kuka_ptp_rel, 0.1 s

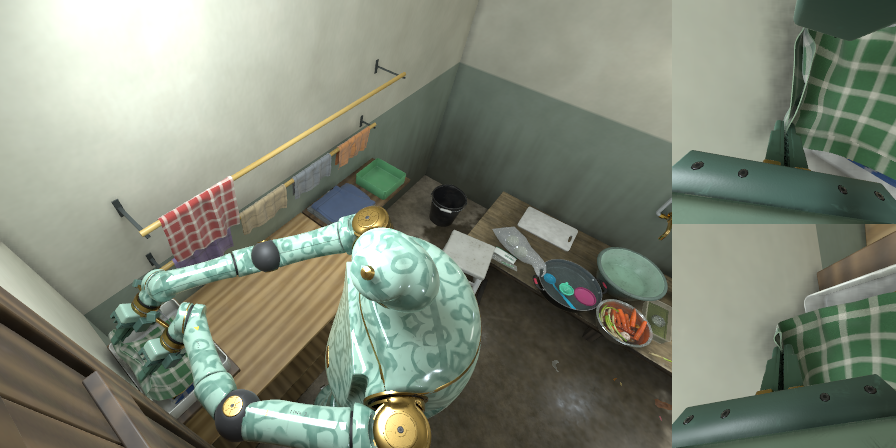R joints 66 2 -43 37 66 -52 -101, 722 -48 1298, 64 44 -63, -44 -46 -77, 3. L joints 81 -4 -98 56 69 -104 53, 621 46 1294, 64 43 -64, -45 -48 -76, 3. Torso joints 660. Base. Camera 171 361 2275, -5 -65 -76, -100 3 4

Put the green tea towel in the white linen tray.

R: PTP_REL {A1 -0.22, A2 0.34, A3 -0.13, A4 0.81, A5 -0.16, A6 -0.59, A7 0.71}
R: GRIP(2.1)
L: PTP_REL {A1 -0.03, A2 -0.09, A3 0.14, A4 -0.02, A5 0.19, A6 -0.05, A7 -0.01}
L: GRIP(0.0)
